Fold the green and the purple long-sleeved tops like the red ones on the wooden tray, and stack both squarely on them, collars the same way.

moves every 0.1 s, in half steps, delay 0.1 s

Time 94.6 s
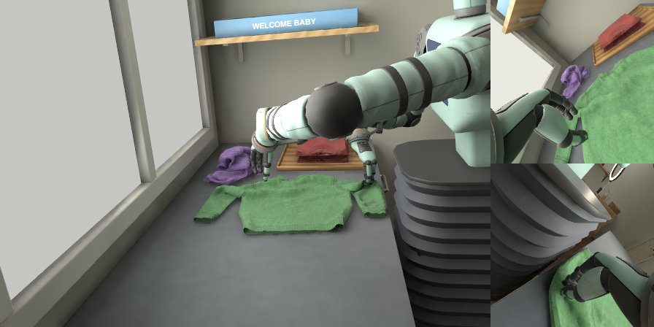C519 R577620544500600500505500400000t512530605i519539605m506540606e628590613 L504600522495599513533514407030t512482604i518439605m504439605e534539427

R502498501 L559494463494520498500
L562494472494522498500
L565496482494522498500
L568500485496522499500
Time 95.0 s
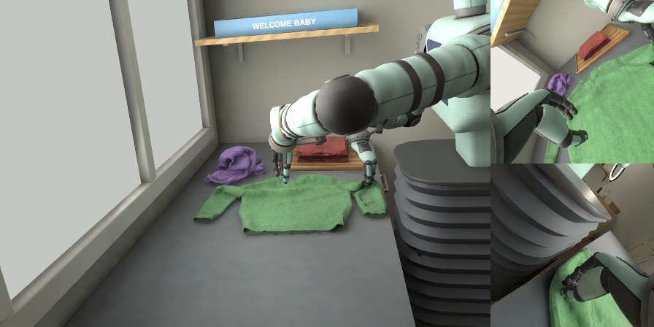C519 R577620544500600500505500400000t512530605i519539605m506540606e628590613 L517599513498600509518509402030t512482604i518439605m504439605e537536418

L571504487496522499500
L575506488494524498500
L576508486494526498500
L576512486494524500500
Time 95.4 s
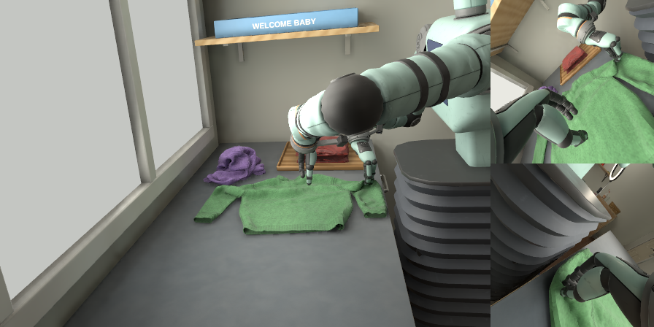C519 R577620544500600500505500400000t512530605i519539605m506540606e628590613 L532600510499600505501505400030t512482604i518439605m504439605e538535415

L578516487496524500500
L576520486496524500500
L571522487496522499500
L569524488498520499500
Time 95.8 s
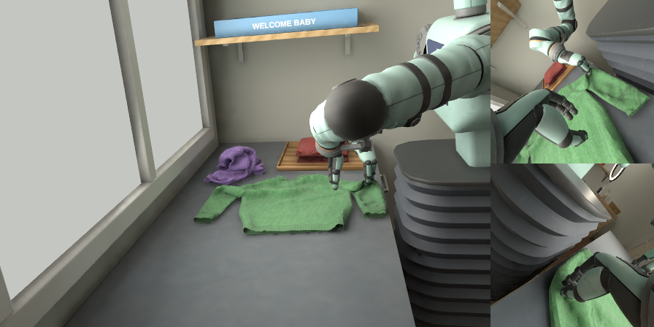C519 R577620544500600500505500400000t512530605i519539605m506540606e627590613 L549604507500600502483501402030t512482604i518439605m504439605e539538414

L563526487497518501500
L555526491498516499500
L544528496498512499500
L533530498500508500500
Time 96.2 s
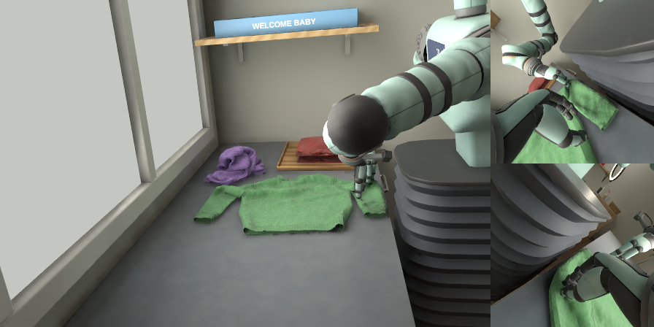C519 R577620544500600500505500400000t512530605i519539605m506540606e627590613 L563610504500600500469500405030t512482604i518439605m504439605e540544415

L524528498500504500500
L519526501500502500500
L514518503500502500500
L507510503
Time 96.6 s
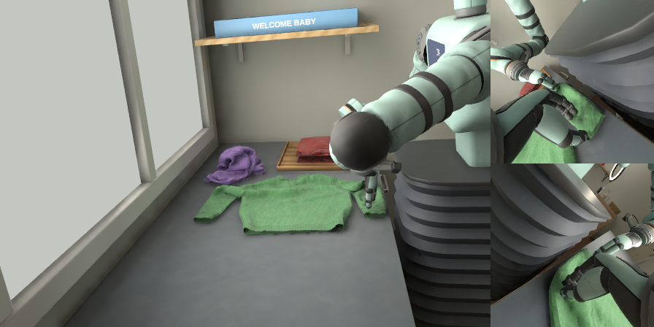C519 R577620544500600500505500400000t512530605i519539605m506540606e627590613 L568617504500600500465500406030t512482604i518439605m504439605e541551416

hold
hold
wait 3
L500500500
hold
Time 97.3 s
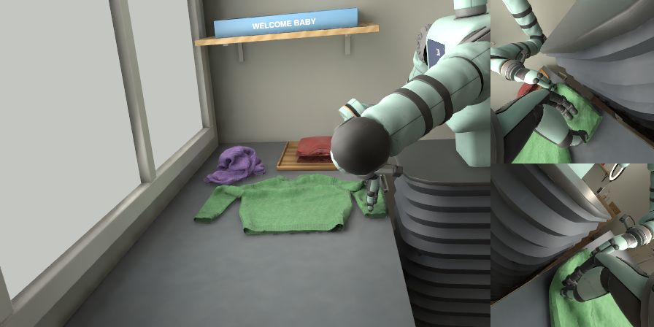C519 R577620544500600500505500400000t512530605i519539605m506540606e627590613 L569619504500600500465500406030t512482604i518439605m504439605e541552417

L502498501
hold
hold
L503502499
L502506501
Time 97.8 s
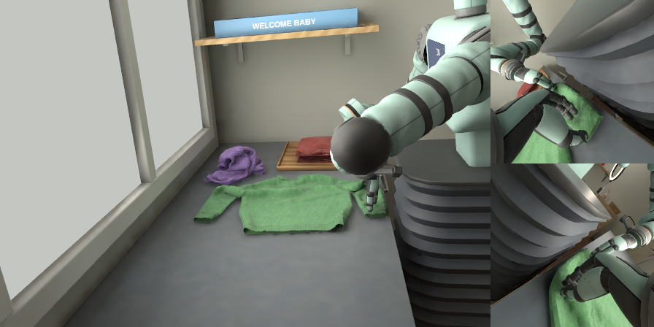C519 R577620544500600500505500400000t512530605i519539605m506540606e627590613 L569619505500600500465500406030t512482604i518439605m504439605e541552417

L502508501
L503510499
L503512499
L500510500
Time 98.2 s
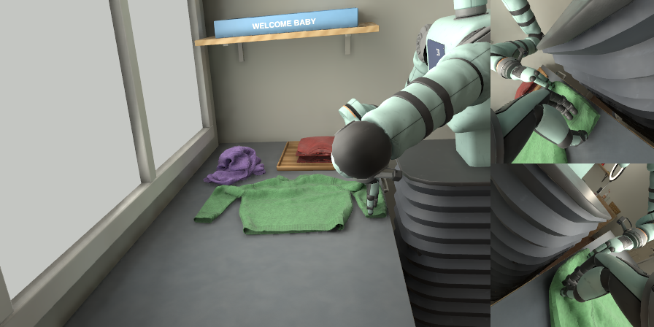C519 R577620544500600500505500400000t512530605i519539605m506540606e627590613 L569622505500600500465500406030t512482604i518439605m504439605e542554417

L500508500
L502506501
L502502501
hold
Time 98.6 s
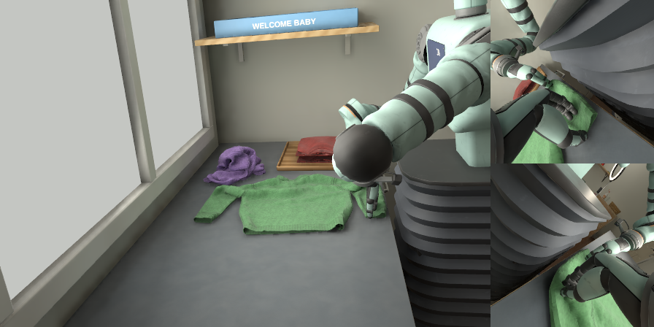C519 R577620544500600500505500400000t512530605i519539605m506540606e627590613 L569624505500600500465500406030t512482604i518440605m504440605e542555417

hold
Lt500495500i500504500m500504500
hold
Lt500495500m500504500
Lt500496500i500504500m500504500
Lt500496500i500504500m500504500
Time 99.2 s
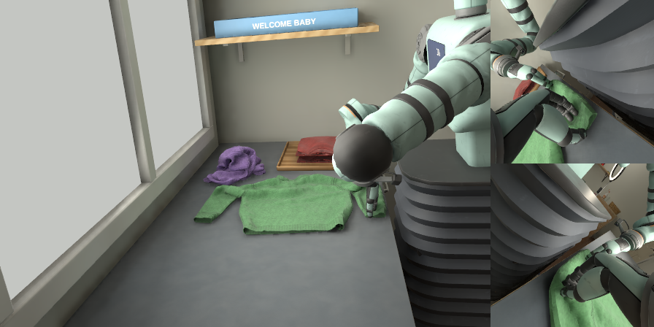C519 R577620544500600500505500400000t512530605i519539605m506540606e627590613 L569624505500600500465500406023t513478604i518442605m504443605e542555417

Lt500496500i500504500m500504500
Lt500496500i500505500m500505500
Lt500496500i500505500m500505500
Lt500495500i500505500m500505500
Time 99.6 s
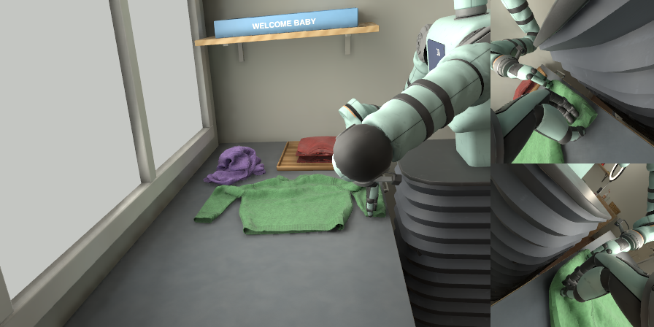C519 R577620544500600500505500400000t512530605i519539605m506540606e627590613 L569624505500600500465500406016t513474605i518445605m504447605e542555417

Lt500495500i500506500m500505500
Lt500495500i500506500m500505500
Lt500495500i500507500m500505500
Lt500495500m500506500
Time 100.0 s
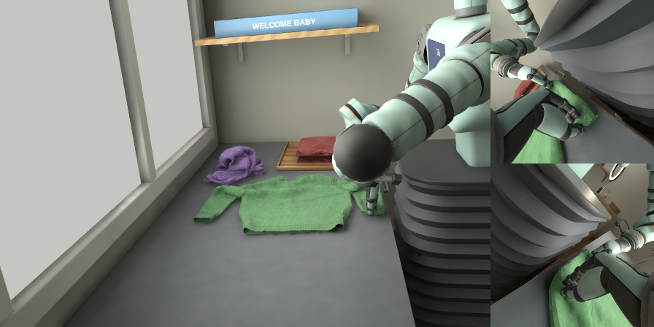C519 R577620544500600500505500400000t512530605i519539605m506540606e627590613 L569624505500600500465500406008t513470605i518448606m504451606e542555417

Lt500495500i499503499m500506500
L501504496t500494499m500507499
Lt500492499m500502499
Lt500492498i500506498m500504498
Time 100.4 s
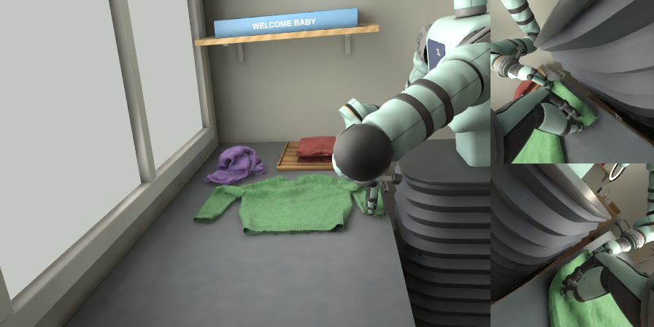C519 R577620544500600500505500400000t512530605i519539605m506540606e627590613 L569623505500600500465500406001t513467605i518452606m503456607e542555417

Lt501486495i500511497m501506497
Lt502479491i499516494m501509496
Lt502477489i498517493m501510495
hold
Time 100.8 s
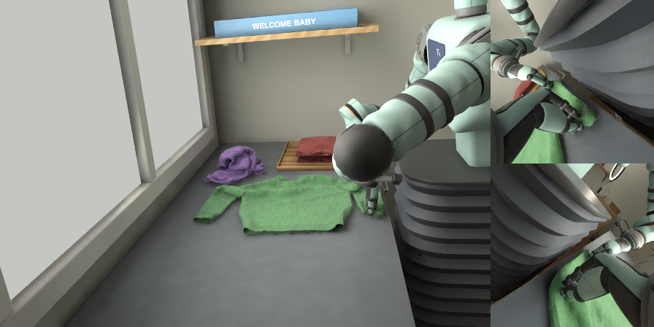C519 R577620544500600500505500400000t512530605i519539605m506540606e627590613 L569624505500600500465500406000t513465605i518453606m504456606e542555417

hold
hold
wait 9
R501494498 L501500498
R500492500 L501496498
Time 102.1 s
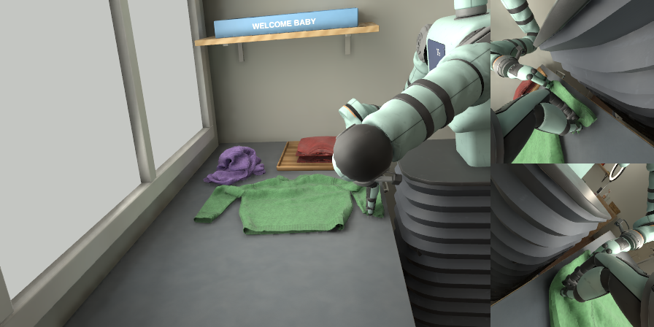C519 R577620544500600500505500400000t512530605i519539605m506540606e627590613 L569624505500600500465500406000t512466605i514454606m504456606e542555417

R498488499 L500488500
R496484499 L497482501500498500500
R494478500500502500500 L497474503
R489474500500504500500 L495470502500498500500
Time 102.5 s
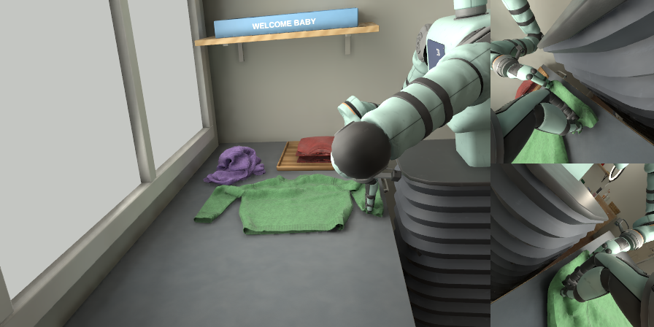C519 R576617544500600500505500400000t512530605i519539605m506540606e626589614 L568621505500600500465500406000t512466605i514454606m504456606e542554417

R485474501500504500500 L492468503500496500500
R483474500500504500500 L488468504500494500500
R478472500500504500500e474496501 L484468503500494500500
R473472503500506500500 L480470503500494500500
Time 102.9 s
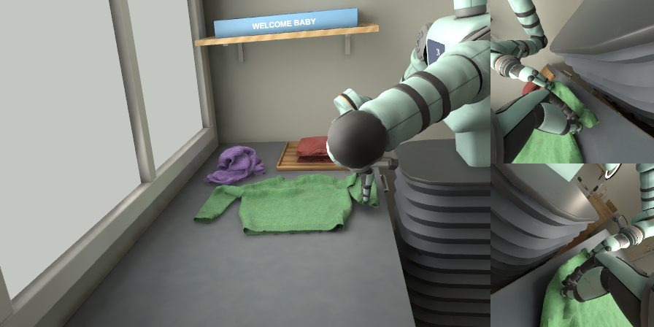C519 R572612544500600500501500400000t512530605i519539605m506540606e620587615 L566614506500600500469500405000t512466605i514454606m504456606e540550417

R469474503500506500500 L475472503500494500500
R466476504499506502500 L471474504500494500500
R464476504499506502500 L466476504500494500500
R462476505500506500500 L464476504500494500500
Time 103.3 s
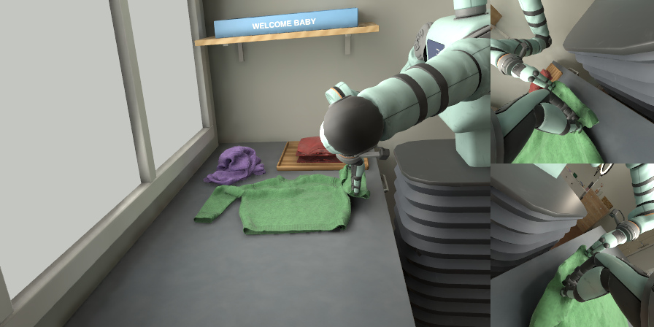C519 R565607545500600500497500400000t512530605i519539605m506540606e614585616 L559609507500600500473500404000t512466605i514454606m504456606e539544417

R460478504500506500500 L464478504500494500500
R460482504500506500500 L463482503499492502500
R460486504499506502500e469496490 L463486503499492502500
R460490504501506503500e475498488 L464490504502494501500e497482503
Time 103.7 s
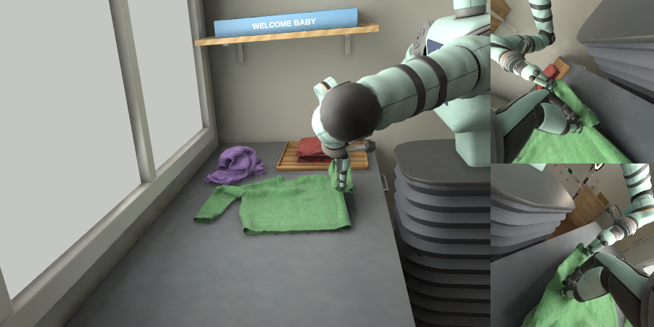C519 R555603546500600500492500400000t512530605i519539605m506540606e606582616 L551605508500600499478499402000t512466605i514454606m504456606e538538417

R462494505502506501500e475498488 L464494504502494501500
R462496505500506500500 L465496502500492500500
R462500505499506502500 L467500502500492500500
R462502505499508502500 L464500504499492502500
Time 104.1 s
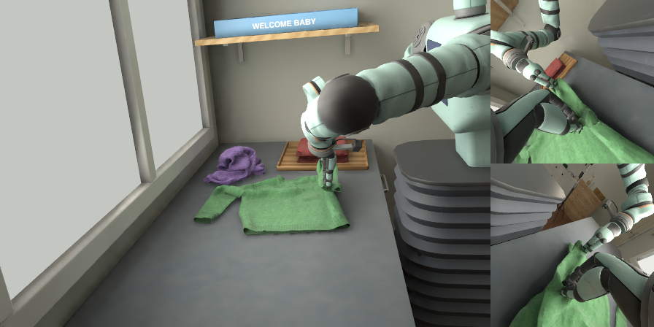C519 R546602547500600500488500401000t512530605i519539605m506540606e600582614 L542604509500600500483500401000t512466605i514454606m504456606e537536417

R462506505500508500500 L464504504499494502500
R460508504502508501500 L464504504500494500500
R461510502501508503500 L464506504500492500500
R463510503499508502500 L465506502499492502500
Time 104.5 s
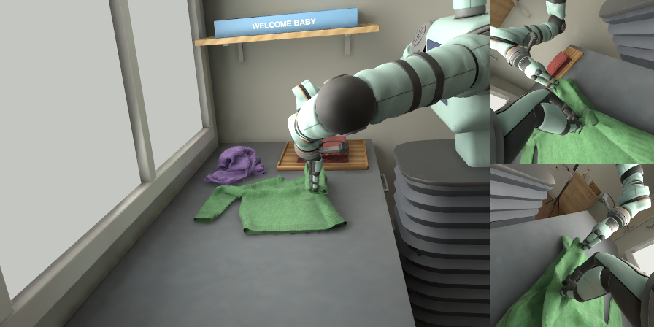C519 R537604548500600500482500402000t512530605i519539605m506540606e596581611 L534606510500600500488500401000t512466605i514454606m504456606e536536419

R462510505500508500500e484506479 L467508502501494503500
R463512503500508500500 L467508502502494501500
R463512503501508503500 L467508502500494500500
R464512504501506503500 L469508503500494500500
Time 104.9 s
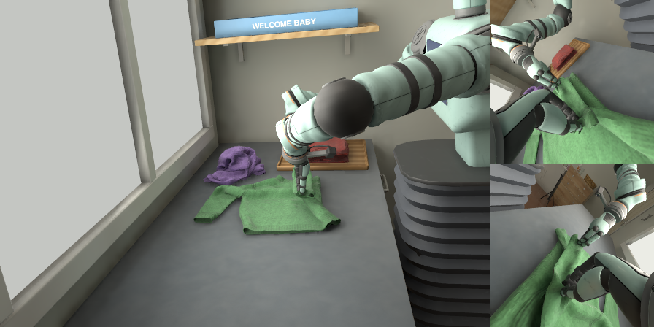C519 R528608548501600500476500403000t512530605i519539605m506540606e592582607 L526608510500600500493500400000t512466605i514454606m504456606e536537420

R464514504500506500500 L473510503
R465514502500506500500 L474512501499496502500
R467514502501506503500 L474512501499496502500
R469516503501506503500 L476512502
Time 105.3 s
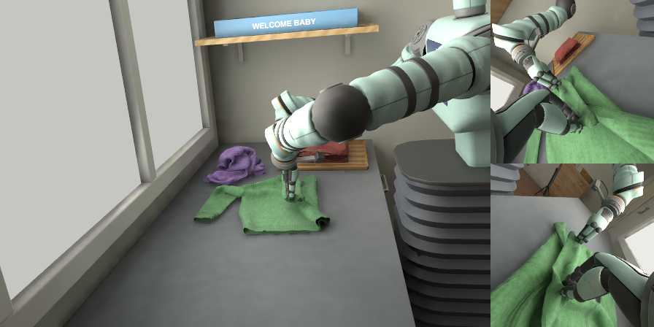C519 R520611549501600500472500404000t512530605i519539605m506540606e588582603 L519611511500600500497500400000t512466605i514454606m504456606e535540422

R473516503499506502500 L480512501500498500500
R477514500 L485510501
R483510500502504501500 L487508499
R487508501 L491506501501498503500
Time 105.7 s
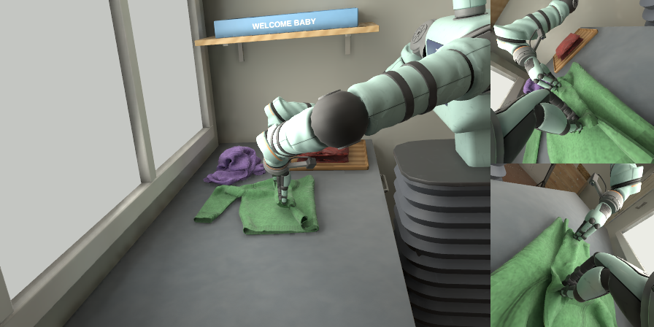C519 R514616549500600500469500405000t512530605i519539605m506540606e585582600 L514614511500600500498500400000t512466605i514454606m504456606e535543424

R491504501 L496502500
R497500501 L498500499
R500498500
hold
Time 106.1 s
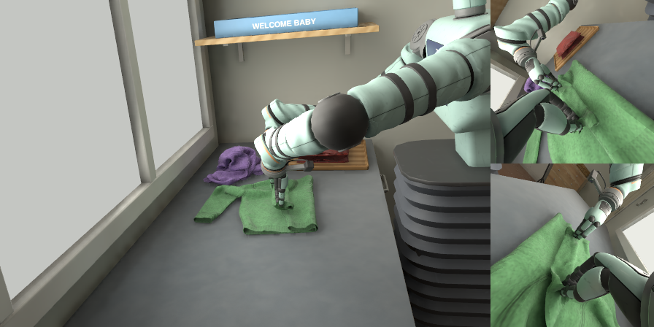C519 R512617550500600500468500405000t512530605i519539605m506540606e584582598 L513615511499600500498500400000t512466605i514454606m504456606e535544425

hold
R504494500 L504494500
R509490499 L509490499
R515482499 L513486499498502499500
R520476499 L520480497
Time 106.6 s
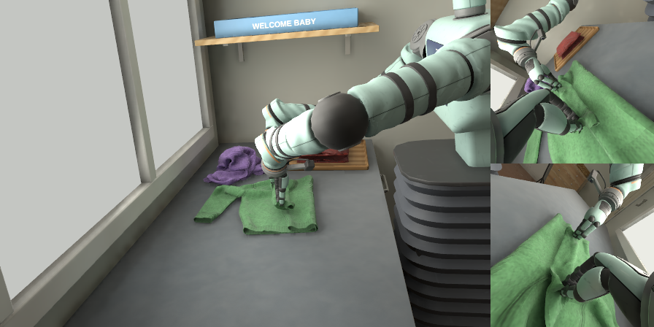C519 R512616549500600500468500405000t512530605i519539605m506540606e584582599 L514615511499600500498500400000t512466605i514454606m504456606e535543424

R522476498498498499500e506502507 L522478498500502500500
R524478498500496500500e508502507 L524480498
R526480499e509500510 L525482497500502500500
R527482497500498500500 L523486496500504500500
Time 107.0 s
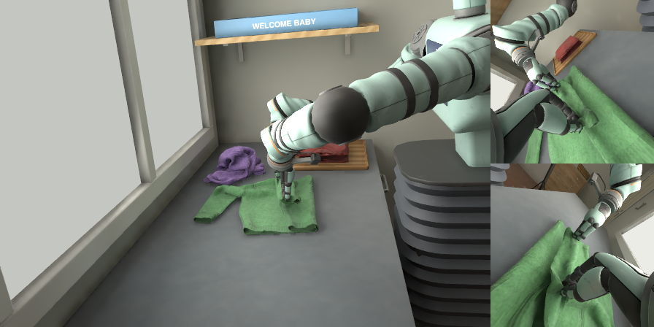C519 R517612549500600500469500405000t512530605i519539605m506540606e587582601 L518611511500600500497500400000t512466605i514454606m504456606e535540423

R527486495498496499500 L524490498
R527492497 L525492497501502498500
R529494498500496500500 L525494497501504498500
R529494496 L525496497500504500500
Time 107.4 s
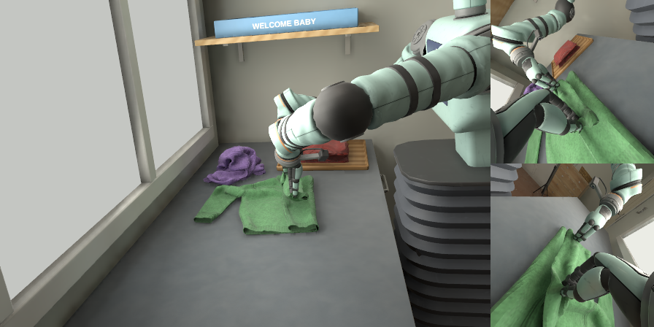C519 R522609549500600500471500404000t512530605i519539605m506540606e590582604 L522609510500600500495500400000t512466605i514454606m504456606e536539421

R529494496500496500500 L527496497500504500500
R531494497 L527496497500504500500
R531496497501496498500 L524496498
R529498496 L522498498500504500500
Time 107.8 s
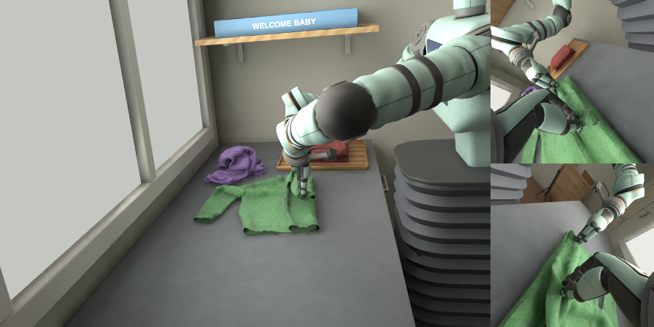C519 R529609548499600500474500404000t512530605i519539605m506540606e593583606 L528609509500600500492500400000t512466605i514454606m504456606e536538419

R522498498500498500500 L516498497
R513496499 L511498498
R507496498
L504496500
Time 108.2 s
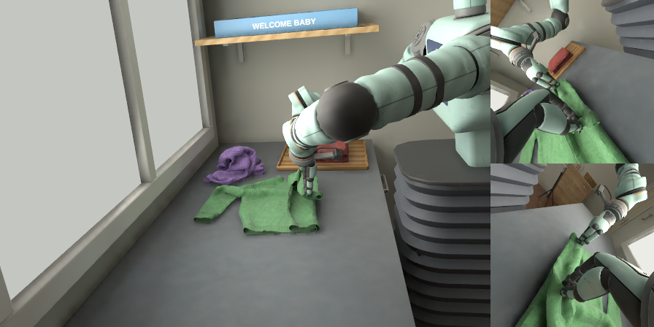C519 R533608547499600500475500403000t512530605i519539605m506540606e596584608 L531609509500600500490500401000t512466605i514454606m504456606e537539419

hold
hold
R506494500500498500500 L504496500
R511492500500496500500 L509494499500502500500
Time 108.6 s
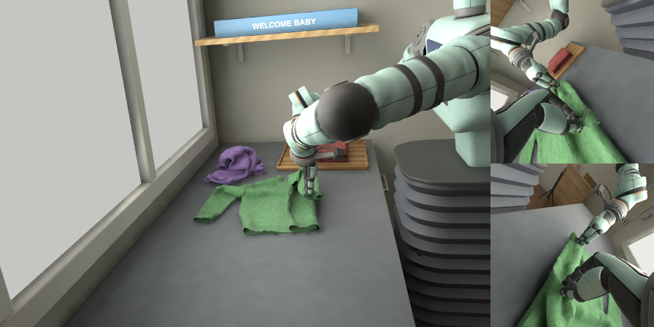C519 R533609547500600500475500403000t512530605i519539605m506540606e596584608 L532609509500600500490500401000t512466605i514454606m504456606e537538419

R520488499500496500500 L516490497e497490501
R529484498500494500500 L524488498500504500500
R535484498500492500500e512500507 L530486499500506500500
R537484497500492500500 L535488498500506500500
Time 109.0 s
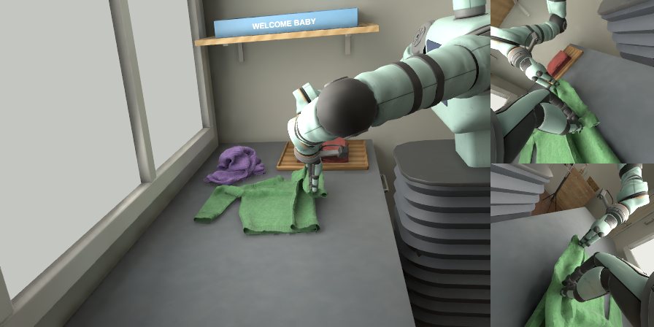C519 R538606547500600500480500402000t512530605i519539605m506540606e597583610 L535607509500600500487500401000t512466605i514454606m504456606e537537418

R540486496498492499500 L536490496500506500500
R542488497499492497500 L536492496498506499500
R540492496501492498500 L534494496500506500500
R540496496500492500500 L536496496500506500500
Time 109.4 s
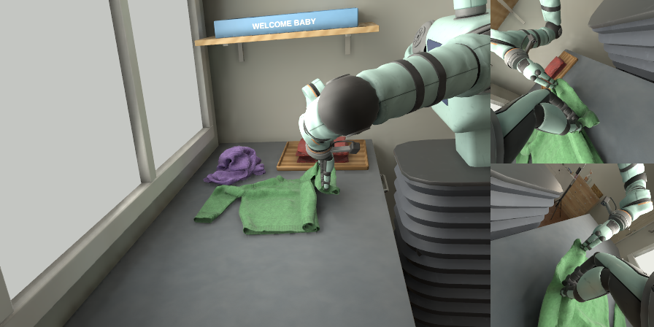C519 R547604547500600500486500401000t512530605i519539605m506540606e601583613 L543605508500600500483500401000t512466605i514454606m504456606e537536417

R540498496500492500500 L536500496500506500500
R540502496500492500500e522508504 L536502496500508500500
R542506497500492500500e525512501 L536504496500508500500
R543510495501494498500 L536508496500508500500
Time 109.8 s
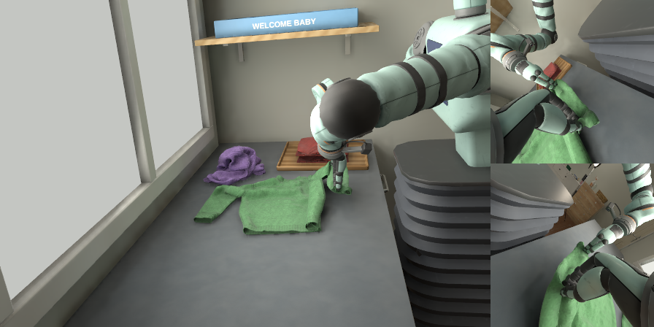C519 R555605546499600500492500400000t512530605i519539605m506540606e606583615 L550606507500600500478500403000t512466605i514454606m504456606e537537417

R541514494501494498500 L536510496500506500500
R538514495500492500500 L536512496500506500500
R538516495500492500500 L534514496500506500500
R538518495500494500500 L534516496500506500500
